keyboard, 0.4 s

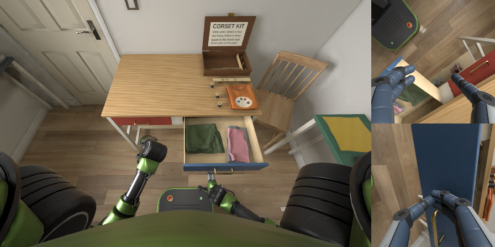R 147 931 165, 0 64 76, 0 -76 64, 0, tips 0 -4 145, 12 4 146, -12 5 146. L -171 745 271, 0 99 17, -71 -12 69, 71, tips 0 45 145, 12 -43 146, -12 -43 146. Base. Head 0 60. Camera 1647, 0 87 50, 100 0 0

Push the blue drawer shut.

R> f9 w16
